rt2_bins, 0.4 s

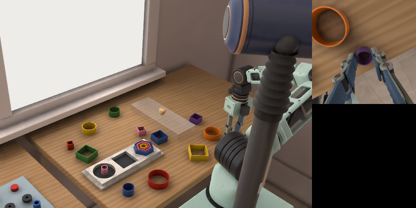R 289 -395 39, 0 0 -100, -26 -97 0, 31. Base. Camera -376 784 970, 58 -62 -52, -70 -71 7

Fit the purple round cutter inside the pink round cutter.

0 129 131 141 128 128 128 203 128 128 128
